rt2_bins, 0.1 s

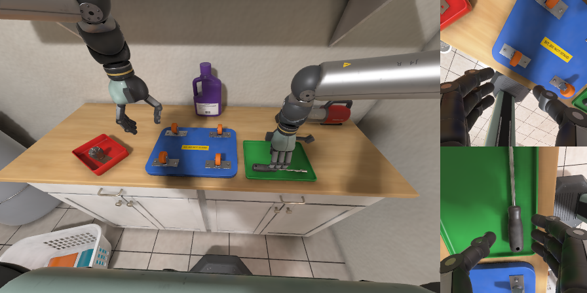R 499 -195 88, 1 -1 -100, -100 1 -1, 49, tips 0 -35 145, 23 33 147, 0 33 147, -23 33 147. L 505 261 246, 1 0 -100, 45 -89 0, 55, tips 0 37 145, 23 -35 146, 0 -36 147, -23 -36 147. Base. Camera 135 3 543, 68 3 -74, 4 -100 0

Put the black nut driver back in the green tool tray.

0 128 123 144 130 127 128 153 128 128 128 128 128 128 128 128 128 128 128 128 128 128 128 128 128 128 144 128 128 128 128 128 128 128 128 128 128 128 128 128 128 128
